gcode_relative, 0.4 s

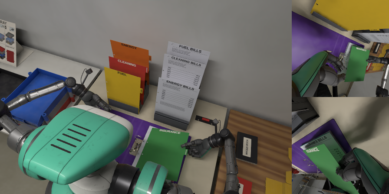R 405 -271 95, -39 92 -4, -4 -6 -100, 0, tips 15 42 124, 20 53 125, 5 50 124, -9 40 62, -20 38 56. L 397 136 221, -35 -93 -8, -41 8 91, 8, tips 15 -36 125, 23 -58 126, 7 -58 125, -10 -40 66, -21 -39 59. Base. Camera -153 -252 1137, 59 20 -78, 35 -94 2

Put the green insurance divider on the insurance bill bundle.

T1 G91 G1 X0.3 Y5.1 Z-0.9 A0.6 B-2.9 C-0.5 S0.2
T2 G91 G1 X13.2 Y16.2 Z-0.9 A1.0 B-4.4 C0.5 S7.5
